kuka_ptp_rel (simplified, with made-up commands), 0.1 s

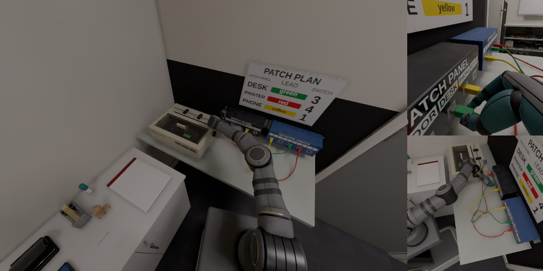R joints -1 82 65 51 61 -100 -7, 652 88 81, 67 -23 -70, -31 -95 1, 3, tips 13 28 104, 13 49 105, 5 38 53. Torso joints 523. Base. Camera 16 176 694, 65 14 -74, 21 -98 0

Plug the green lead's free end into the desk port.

PTP_REL {A1 -0.29, A2 0.16, A3 -0.06, A4 -0.63, A5 -0.05, A6 0.18, A7 -0.25}
GRIP(0.0)
SET_thumb({thumb_x 2.0, thumb_y 11.0, thumb_z -8.0})
SET_index({index_x 3.0, index_y -10.0, index_z -9.0})
SET_middle({middle_x 0.0, middle_y 0.0, middle_z 1.1})
